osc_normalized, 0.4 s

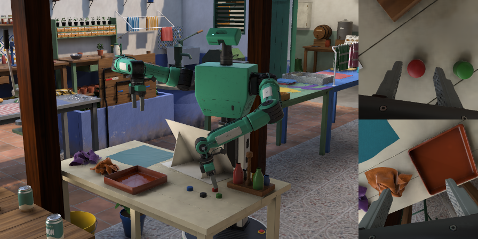R 544 -316 377, -1 0 -100, 56 83 0, 79. L 599 138 39, -14 27 -95, 89 46 0, 46. Base. Camera 2605 886 887, -88 -41 -24, -42 91 -1

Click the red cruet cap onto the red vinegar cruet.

[0.000, 0.000, 0.000, 0.000, 0.000, 0.000, -0.43, 0.003, -0.002, -0.065, -0.004, 0.014, 0.001, 0.21, 0.000, 0.000, 0.000]
